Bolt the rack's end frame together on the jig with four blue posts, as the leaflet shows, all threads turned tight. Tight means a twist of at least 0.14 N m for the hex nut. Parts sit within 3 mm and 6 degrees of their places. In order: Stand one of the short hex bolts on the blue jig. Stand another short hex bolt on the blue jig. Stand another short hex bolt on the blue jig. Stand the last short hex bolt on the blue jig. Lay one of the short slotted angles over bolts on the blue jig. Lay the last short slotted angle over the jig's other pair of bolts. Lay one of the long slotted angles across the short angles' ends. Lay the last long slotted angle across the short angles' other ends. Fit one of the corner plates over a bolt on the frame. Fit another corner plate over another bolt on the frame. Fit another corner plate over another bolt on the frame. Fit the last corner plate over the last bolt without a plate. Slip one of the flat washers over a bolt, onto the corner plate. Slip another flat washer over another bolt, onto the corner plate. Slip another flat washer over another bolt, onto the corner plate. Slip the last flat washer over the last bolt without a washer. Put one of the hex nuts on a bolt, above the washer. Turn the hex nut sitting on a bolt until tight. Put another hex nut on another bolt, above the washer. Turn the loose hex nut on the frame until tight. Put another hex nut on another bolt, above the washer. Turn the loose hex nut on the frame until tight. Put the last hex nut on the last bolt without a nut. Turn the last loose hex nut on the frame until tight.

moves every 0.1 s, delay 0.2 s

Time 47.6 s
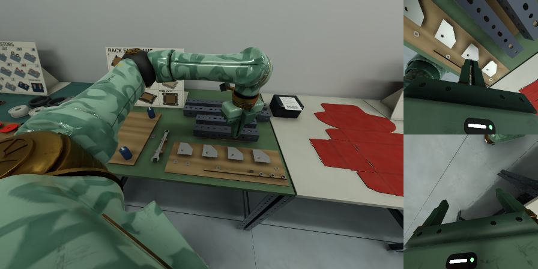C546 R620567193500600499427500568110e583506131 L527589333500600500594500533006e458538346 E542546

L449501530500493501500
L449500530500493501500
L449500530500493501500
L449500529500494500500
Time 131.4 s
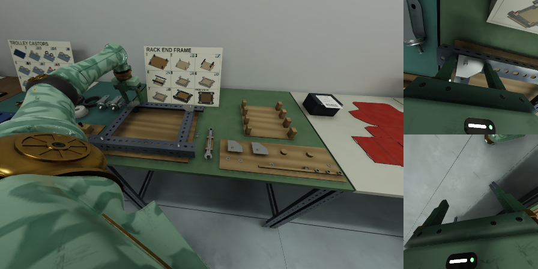C546 R619567193500600499427500568110e583505131 L414601402500600500599500488066e404548330 E542546

L533474482500487500500
L542485477500483500500
L548495474500482500500
L549500473499481499500
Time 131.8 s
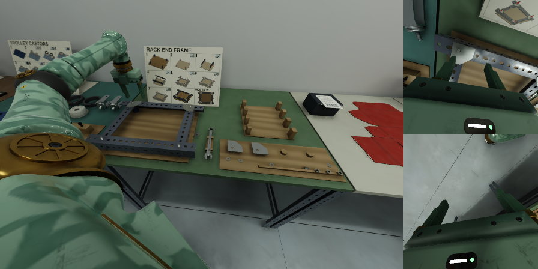C546 R619567193500600499427501568110e583505131 L422591398500600501600500498066e402544328 E542546

L550501472499481499500
L550500472499481499500
L550500473500481499500
L550500473500480499500
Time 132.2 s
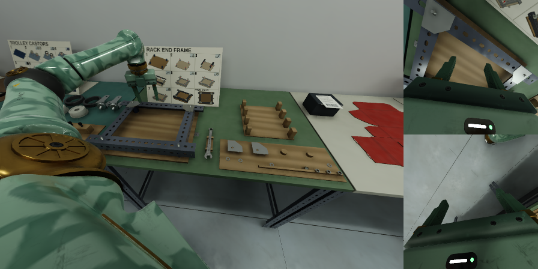C546 R619567193500600499427501568110e583505131 L441590386499600501597500525066e401543327 E542546

L550501473499480499500
L550501473499481499500
L550500473499482499500
L550500473499481499500
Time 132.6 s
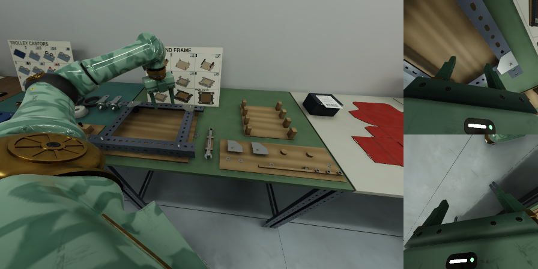C546 R619567193500600499427501568110e583505131 L462590375499600501586500551066e406548331 E542546

L549500473500481499500
L549500473500481500500
L548500473500481500500
L549500473499481499500
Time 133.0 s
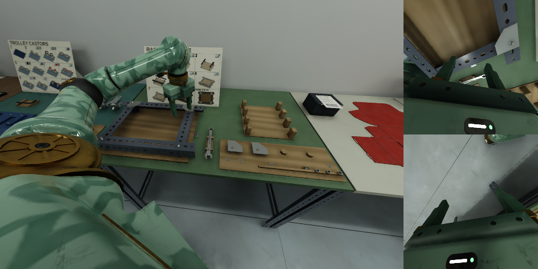C546 R619567193500600499427501568110e583505131 L483590364500600500569500572066e417553337 E542546

L549499473499481499500
L548499474500481499500
L549500473500481499500
L549500473500481499500
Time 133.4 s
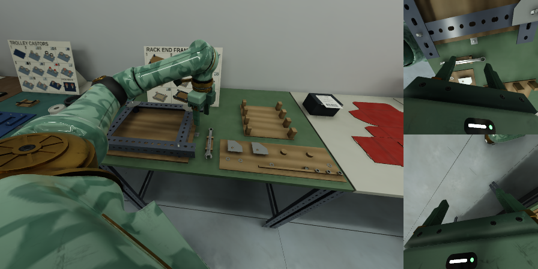C546 R619567193500600499427501568110e583505131 L503590352499600500547500588066e434554343 E542546

L546504475500482499500
L539513479500484499500
L527523485499489499500
L513530492
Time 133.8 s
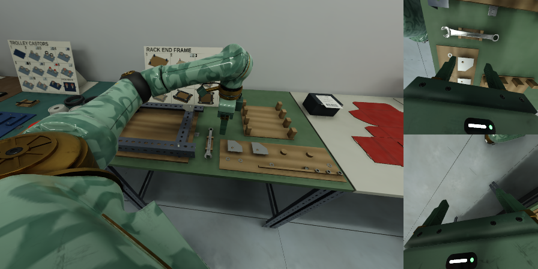C546 R619567193500600499427501568110e583505131 L523591341499600501522499598066e452552346 E542546

L503530498500498499500e501524495
L499526500e498522495
L499517500
hold
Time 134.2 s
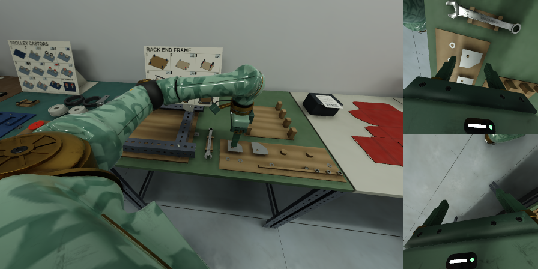C546 R620567193500600499427500568110e583505131 L530602337499600500512500599066e459559344 E542546

hold
L499500500
hold
hold
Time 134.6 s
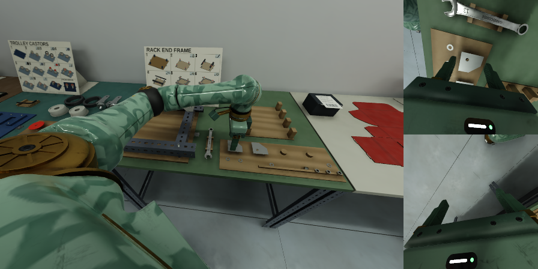C546 R620567193500600499427500568110e583506131 L530606337500600500511500599066e459562343 E542546

hold
L501508501500501500500
L503517502500502500500
L503518502
L501513501
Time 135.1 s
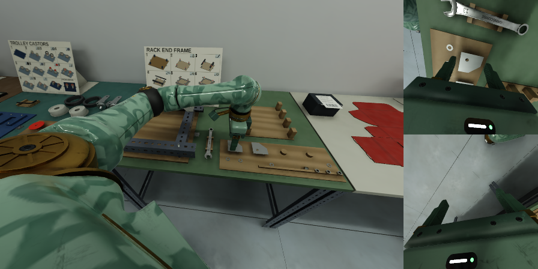C546 R620567193500600499427500568110e583506131 L530608338500600500512500599066e459563343 E542546

L500506500
hold
L500500500
hold
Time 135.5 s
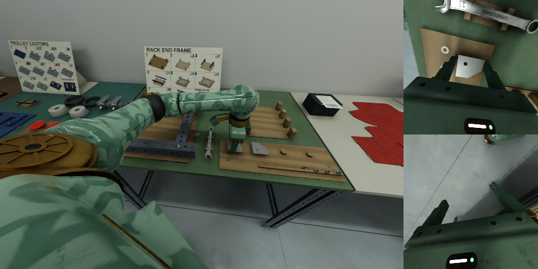C546 R620567193500600499427500568110e583506131 L531614338500600500513500599066e459567342 E542546

L499500500500500500486
hold
L500499499
hold
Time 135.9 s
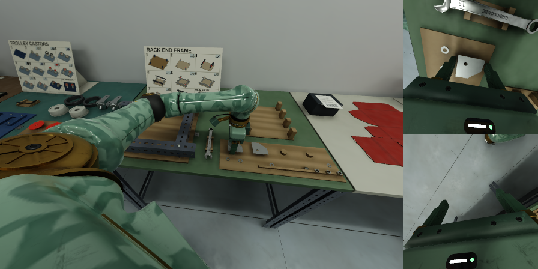C546 R620567193500600499427500568110e583505131 L531614338500600500513500599064e459567342 E542546

hold
hold
L500489500
L500477500
L499462500
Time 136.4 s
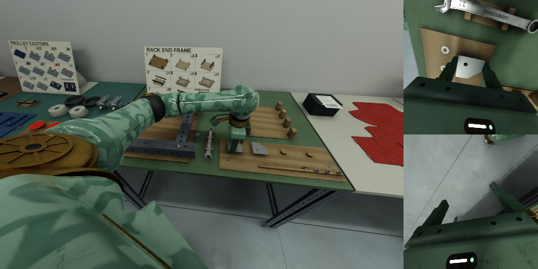C546 R620567193500600499427500568110e583506131 L531613338500600500513500599057e459567342 E542546

L497452500
L487450503
L474455505
L459471509e463483503
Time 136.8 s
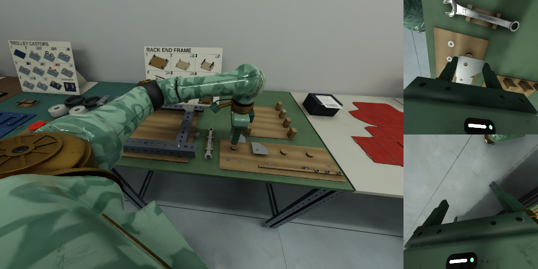C546 R620567193500600499427500568110e583505131 L531597338500600500513500599057e459558344 E542546

L448486512
L443497514
L443499514
L443500513
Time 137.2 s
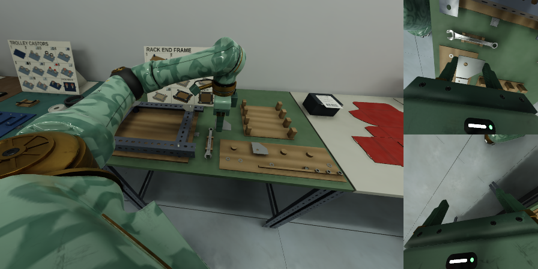C546 R619567193500600499427500568110e583505131 L513586342501600500513499599057e445549345 E542546

L442500512
L442500511
L442500509
L442500506
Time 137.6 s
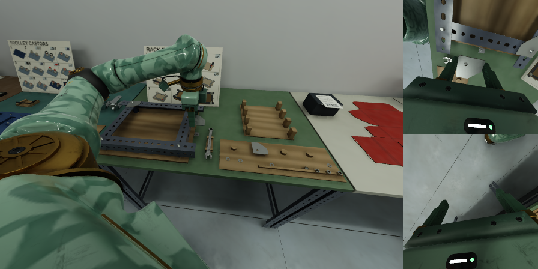C546 R619567193500600499427500568110e583505131 L490586348501600500513500599057e422548340 E542546

L441499504
L441499501
L441500499
L442500496
